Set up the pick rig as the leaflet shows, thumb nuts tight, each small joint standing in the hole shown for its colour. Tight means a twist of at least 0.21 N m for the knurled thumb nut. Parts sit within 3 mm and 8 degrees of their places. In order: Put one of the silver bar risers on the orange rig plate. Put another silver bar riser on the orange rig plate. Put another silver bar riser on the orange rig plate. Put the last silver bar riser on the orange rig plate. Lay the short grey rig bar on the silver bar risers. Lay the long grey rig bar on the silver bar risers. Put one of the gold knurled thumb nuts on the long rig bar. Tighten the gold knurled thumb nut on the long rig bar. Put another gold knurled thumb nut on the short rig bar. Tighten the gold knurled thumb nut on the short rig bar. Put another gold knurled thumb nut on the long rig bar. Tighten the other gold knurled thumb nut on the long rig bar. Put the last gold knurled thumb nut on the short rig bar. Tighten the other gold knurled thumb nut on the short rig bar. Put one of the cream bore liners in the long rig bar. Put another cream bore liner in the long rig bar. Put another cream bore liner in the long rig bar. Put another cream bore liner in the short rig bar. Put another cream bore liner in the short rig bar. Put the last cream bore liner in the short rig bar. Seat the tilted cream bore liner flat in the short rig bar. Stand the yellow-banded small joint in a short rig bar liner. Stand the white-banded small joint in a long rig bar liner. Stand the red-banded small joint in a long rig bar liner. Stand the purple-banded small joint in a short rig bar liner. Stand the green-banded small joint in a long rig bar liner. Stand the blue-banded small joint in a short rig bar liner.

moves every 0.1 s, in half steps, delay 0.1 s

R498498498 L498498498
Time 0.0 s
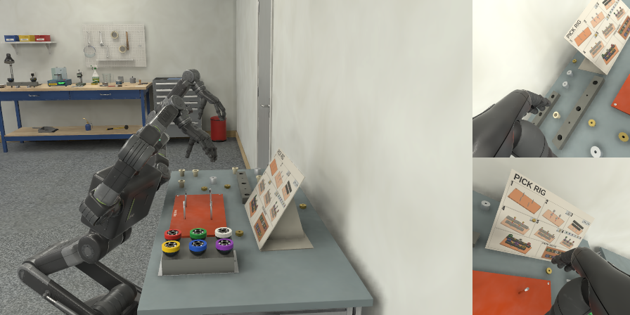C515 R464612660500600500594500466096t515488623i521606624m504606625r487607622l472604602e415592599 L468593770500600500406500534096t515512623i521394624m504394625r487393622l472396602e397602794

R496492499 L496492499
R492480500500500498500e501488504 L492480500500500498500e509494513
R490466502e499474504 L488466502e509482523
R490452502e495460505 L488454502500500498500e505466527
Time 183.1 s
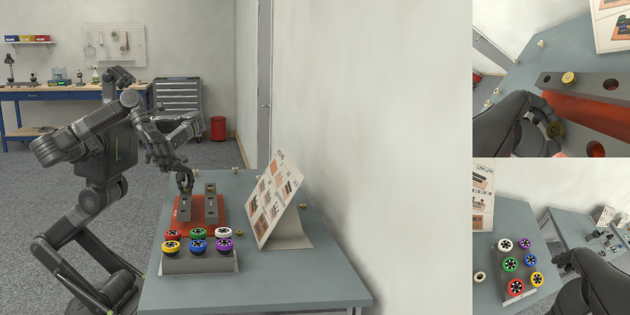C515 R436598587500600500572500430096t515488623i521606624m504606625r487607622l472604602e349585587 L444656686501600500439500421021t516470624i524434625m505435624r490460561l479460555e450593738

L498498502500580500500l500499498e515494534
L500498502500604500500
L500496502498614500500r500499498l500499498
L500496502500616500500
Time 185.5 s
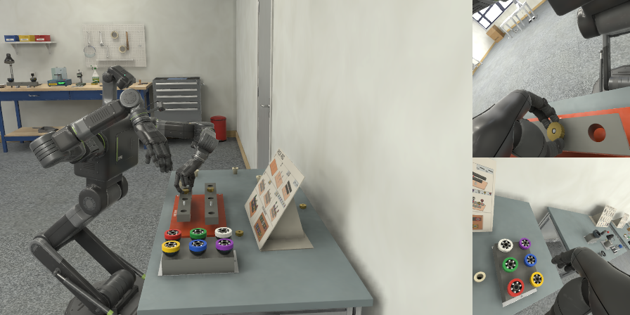C515 R436598587500600500572500430096t515488623i521606624m504606625r487607622l472604602e349586587 L444656686500600500584501554024t516474624i524435625m506436625r490457556l478458551e459610772

L497498505502402500500t500500499i500498500m500497500e498466570
L497498505500404500500t501500499i500497500m500496500e496448560
L496498503498412500500t501502499i500497500m500496500
L496500503498418500500i500499500
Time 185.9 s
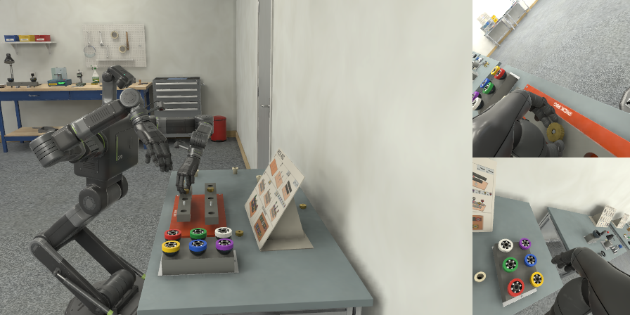C515 R436598587500600500572500430096t515488623i521606624m504606625r487607622l472604602e349585587 L444656686500600500526500596030t515476624i524431625m506432625r490457556l478458551e458602786

L496500503500424500500e498480511
L498498502500424500500i500500501r500502502l500501502
L498498502500418500500t500500501i500499500m500499500r500501504l500501503
L498496502500410500500r500502507l501502505
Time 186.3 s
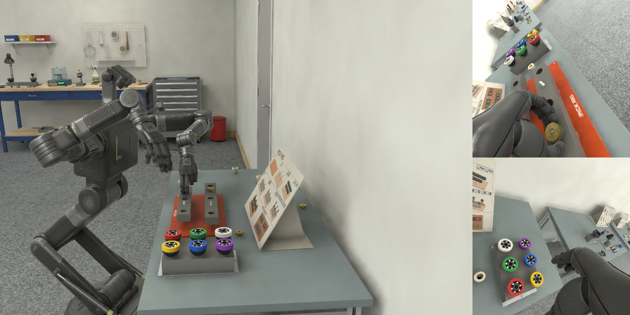C515 R436598587500600500572500430096t515488623i521606624m504606625r487607622l472604602e349585587 L444656686500600500479500598032t516477623i524431625m506430625r490458557l478458552e458599787

L498496500500404500500i500499500l501501503
L500498500500396500500t499500500r500500504l501502504
L500498500500388498500m501500500r500500502
L498498502502384498500r500500502l500501503e493508381
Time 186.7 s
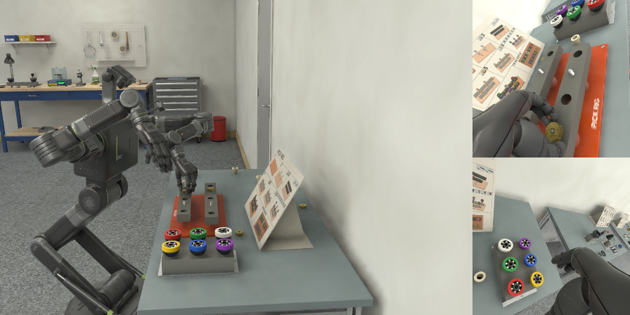C515 R436598587500600500572500430096t515488623i521606624m504606625r487607622l472604602e349585587 L444656686499600499415500552033t515477624i524430625m506429625r490459564l479461558e459600771

L496498503502384500500e485482383
L498498502502382500500r500500502e473446385
L500496502502382500500r500501501e464444393
L499496504502384500500
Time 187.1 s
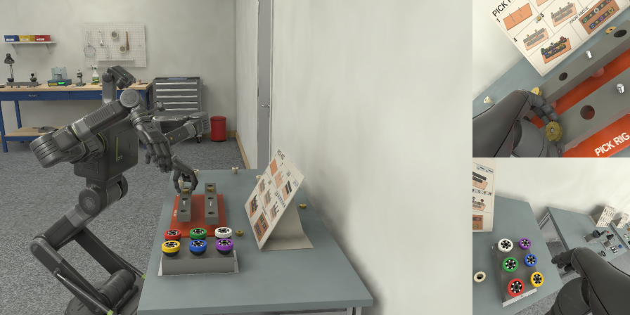C515 R436598587500600500572500430096t515488623i521606624m504606625r487607622l472604602e350585587 L444656686500600498402500482033t515477624i524430625m507429625r490459565l478461559e456596754

L497498505502390502500t500496500i500504500m500503500e474508432
L499500504502412502500t500491500i500509500m500509500e477498447
L498496502502442500500t500498500i500501500m500501500e483486467
L496498503500482500500t501492498i499504499m499503499r500500499l501500499
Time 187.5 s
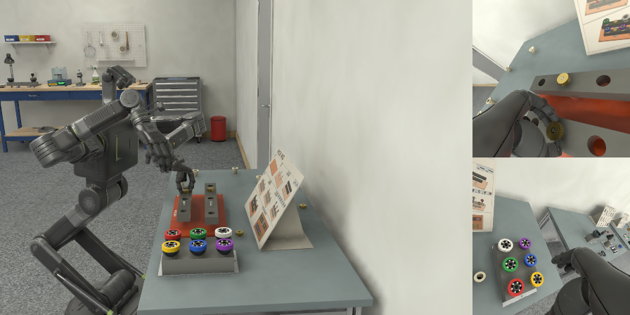C515 R436599587500600500572500430096t515488623i521606624m504606625r487607622l472604602e350585587 L444656686500600500439500421025t514474625i525434626m507433626r490460566l478461559e450593739

L496498503500524500500t503480493i498508497m499508496r500500497l501500497
L498498502500568500500t504471489i498515495m499514494
L500498502500600500500i498515495r500500497l501500497e520496547
L500496502500614500500t502472489i498518494m500514494r500500497l501500497
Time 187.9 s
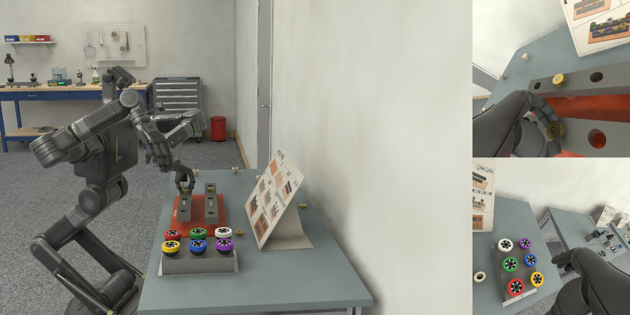C515 R435598587500600500572500430096t515488623i521606624m504606625r487607622l472604602e350585587 L444656686500600500413500451022t516470623i524433625m506434624r491460563l479461556e452591744

L500496502500616500500m500514495
L500496500498616500500i497517495r500500497l500500498e520478592
L498496500498614500500i497515495r499500497l500499498
L498496500500616500500e514492609
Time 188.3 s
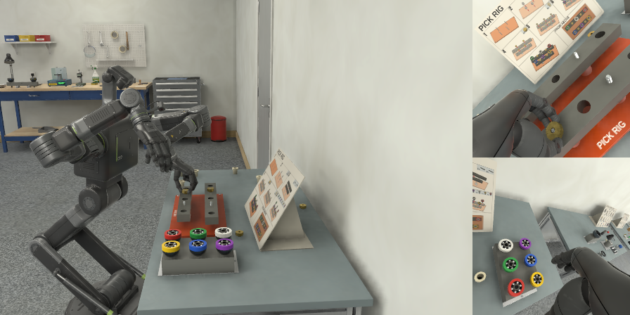C515 R436598587500600500572500430096t515488623i521606624m504606625r487607622l472604602e350585587 L444656686500600500402500522021t514471624i524435625m506435625r491460560l479461554e456589757

L498496500500614500500
L498496500498606500500t504471488r500499499l500499499e500500592
L496498501498600500500
L496496501498590500500
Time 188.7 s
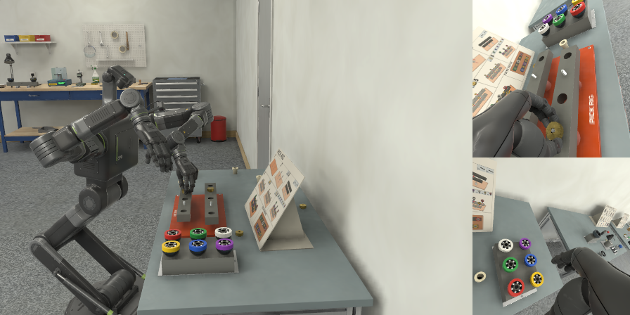C515 R436598587500600500572500430096t515488623i521606624m504606625r487607622l472604602e349585587 L444656686500600501453499588021t515471624i524435625m506435625r490460558l479459552e457588781

L496496501498578502500r500499499l500499499
L496496499498570500500
L496496499498568500500
L496496499498570500500t503471488r500499499e508552498
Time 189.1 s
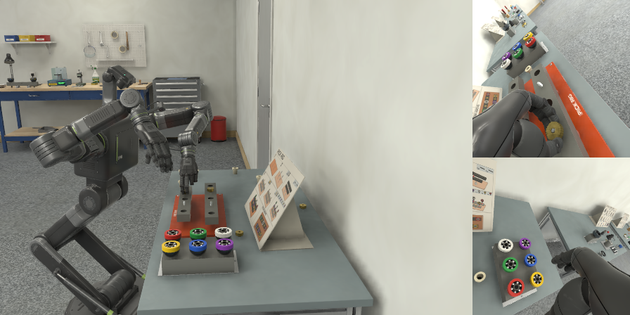C515 R436599587500600500572500430096t515488623i521606624m504606625r487607622l472604602e349585587 L444656686500600501498499600021t515471624i524435625m506435625r490459557l478459551e456588785

L496496499498570500500e511584492
L496496499500574502500e509602482
L494496501500590502500
L494496501500602502500
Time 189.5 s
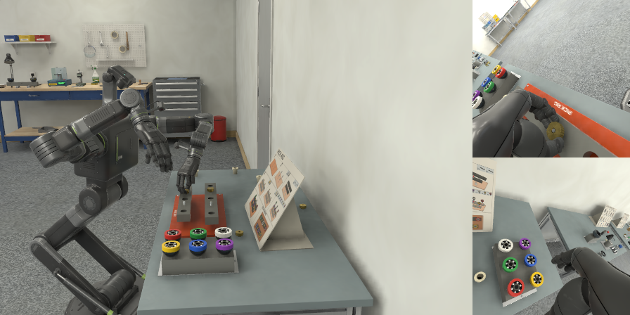C515 R436598587500600500572500430096t515488623i521606624m504606625r487607622l472604602e349586587 L445656686500600500547500588021t517471624i524435625m506436624r490458556l478458551e458602784

L494496501500590500500t500470488m500511495r499499500
L492496502500568502500
L492496502500540502500
Lt497470488
